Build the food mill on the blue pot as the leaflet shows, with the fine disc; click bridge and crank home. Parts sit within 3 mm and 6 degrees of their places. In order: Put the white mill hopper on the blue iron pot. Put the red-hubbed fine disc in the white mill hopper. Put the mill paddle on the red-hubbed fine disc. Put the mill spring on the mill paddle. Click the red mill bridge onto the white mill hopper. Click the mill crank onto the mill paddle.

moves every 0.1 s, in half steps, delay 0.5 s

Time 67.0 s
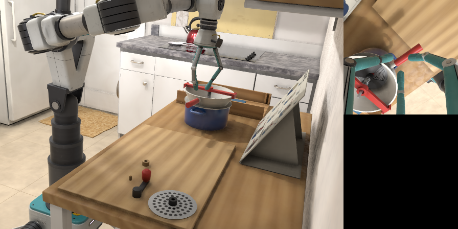C520 R531581552498600499401498512035t500476700i520512700m479512700e465518495

R447528376498548500500
R447528376498546500500e407528439
R447528376498546500500e408522447
R447528376498546500500
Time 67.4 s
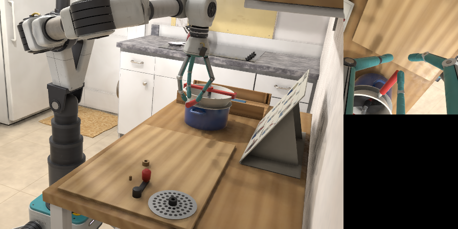C520 R522585530498600499408499539035t500476700i520512700m479512700e451520478

R447528376498548500500
R447528376498548498500
R447530376500548498500e415528468
R447528376500546498500
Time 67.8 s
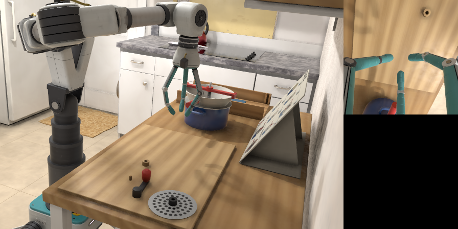C520 R513590507499600500423499563035t500476700i520512700m479512700e435524466

R447528378500546500500
R447528376498546500500
R449530375498546500500
R449530379498546500500e443524490
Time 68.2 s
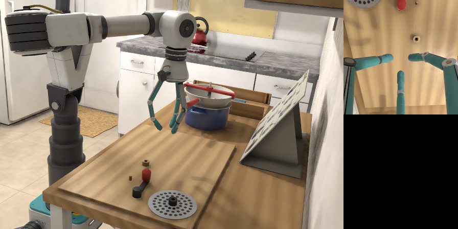C520 R504596485499600500444500583035t500476700i520512700m479512700e420529458

R452532389498542498500e449516492
R464538418498532500500
R478538449498520500500
R491526481
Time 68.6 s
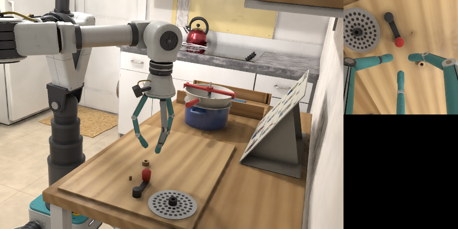C520 R495601464499600501469499595035t500476700i520512700m479512700e406534454

R496512496
hold
hold
hold
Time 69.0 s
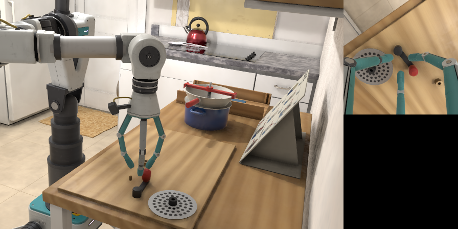C520 R488608445500600501491499600035t500476700i520512700m479512700e396537452

R500508502
R500522502
R500538502
R498544502
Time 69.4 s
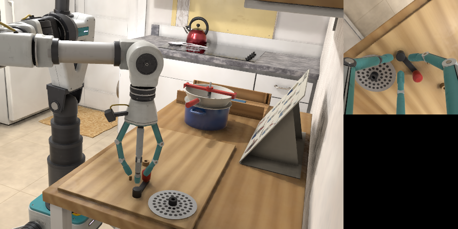C520 R487610444500600500494500600035t500476700i520512700m479512700e395538452

R498542504
R498534504
R498524502
R498514502
hold
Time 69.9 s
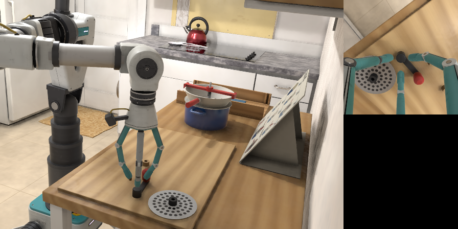C520 R487614444500600500494500600035t500476700i520512700m479512700e396539452

hold
hold
Rt500505500i495497500m504497500
hold
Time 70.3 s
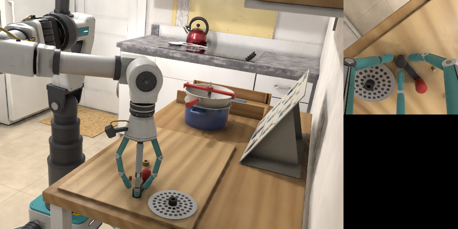C520 R487621444499600500493500600035t500476700i520512700m479512700e396541452

Rt500505500m504497500
Rt500505500i495497500m505498500
Rt500505500m505498500
Rt500505500i495497500m505498500
Rt500505498i494496497m506497497
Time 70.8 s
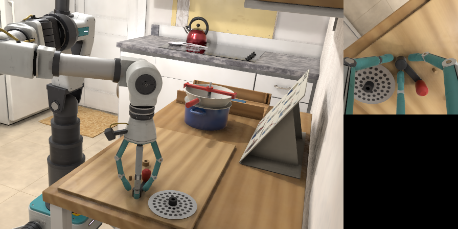C520 R487622444500600500493500600033t500477700i520512700m480511700e396541452

Rt500512495i484491493m516491493
Rt500519492i475486488m525486488
Rt500520492i474485488m526485488
R500490504t500518493i474485488
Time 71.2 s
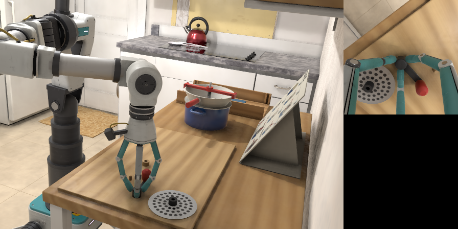C520 R487622444500600500494500600021t500484700i515508700m485509700e396541452

R500478504
R500462502
R498446502m526485489
R498440502
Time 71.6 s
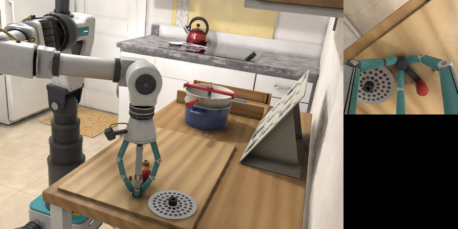C520 R487622444500600500494500600017t500486698i513508699m486508699e396541452

R498444502
R498458504
R498476504
Rt500517494i473486488m527486488
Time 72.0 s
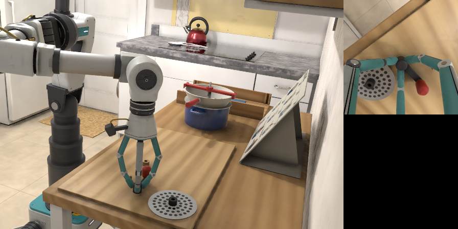C520 R487618444500600500493500600017t500487698i513508699m486508699e396541452

hold
hold
R508490522t500520493i469483485m531483486e508492501
R515482543500502500500t500525490i463480481m536480481e512486501
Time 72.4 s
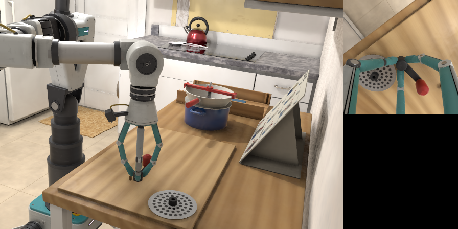C520 R487610444500600500494500600017t500487698i513508699m486508699e395539452

R530472576502504498500i462480480m537480481
R537466600m538480481
R545460615502504500500t500525490i462479480
R547456621502504500500
R547456625502506500500e563472515
